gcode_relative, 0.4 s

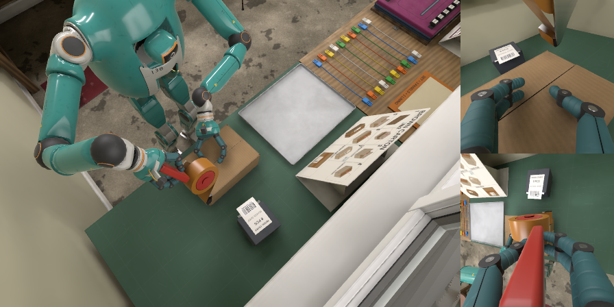R 527 -300 342, 28 33 -90, -2 -94 -35, 17, tips 0 -17 145, 12 16 146, -12 17 146. L 508 -151 122, 67 -56 -48, -70 -69 -17, 39, tips 0 28 145, 12 -28 146, -12 -29 147. Base. Camera 818 -377 1096, -26 27 -93, 76 65 -2

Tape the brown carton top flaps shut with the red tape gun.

T1 G91 G1 X22.2 Y93.3 Z5.3 A1.3 B3.2 C0.0 S1.3
T2 G91 G1 X0.0 Y0.0 Z0.0 A0.0 B0.0 C0.0 S42.6
T2 M100 (thumb) 0.0 0.9 0.8
T2 M100 (middle) 0.0 1.2 0.1
